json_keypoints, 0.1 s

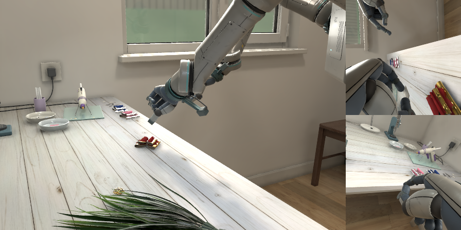R 566 -50 805, 9 29 -95, 100 0 10, 0, tips 33 78 95, 29 110 116, 5 29 74, -8 26 68, -19 28 65. L 650 185 819, 69 8 -72, -13 99 -2, 1, tips 18 -30 104, 19 -58 104, 7 -34 78, -8 -30 71, -18 -31 63. Camera 379 1056 1080, 22 -94 -26, -97 -23 0
{"right": {"points": [555.1, -85.5, 918.7, 556.1, -50.2, 803.6, 576.0, -50.2, 805.5], "thumb": [33.1, 78.3, 94.8], "index": [28.6, 109.9, 115.7], "middle": [5.4, 28.7, 74.2], "ring": [-8.1, 26.2, 68.1], "little": [-19.1, 28.4, 64.5]}, "left": {"points": [566.8, 175.1, 905.2, 648.7, 194.8, 819.2, 651.4, 174.3, 819.5], "thumb": [17.6, -30.4, 103.8], "index": [18.8, -58.5, 104.0], "middle": [6.6, -33.6, 78.2], "ring": [-8.1, -29.8, 70.8], "little": [-17.5, -31.2, 63.4]}}

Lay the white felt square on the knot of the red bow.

{"right": {"points": [555.1, -85.9, 918.6, 556.0, -50.6, 803.5, 575.9, -50.6, 805.3], "thumb": [32.8, 77.6, 94.7], "index": [28.8, 109.4, 116.4], "middle": [5.3, 29.2, 74.4], "ring": [-8.5, 26.4, 67.9], "little": [-18.2, 28.6, 64.2]}, "left": {"points": [566.8, 200.2, 895.2, 650.7, 208.8, 809.2, 650.6, 188.6, 809.5], "thumb": [18.0, -31.4, 103.0], "index": [20.0, -55.8, 102.2], "middle": [6.5, -33.6, 78.0], "ring": [-8.2, -29.8, 69.3], "little": [-17.0, -31.5, 64.6]}}
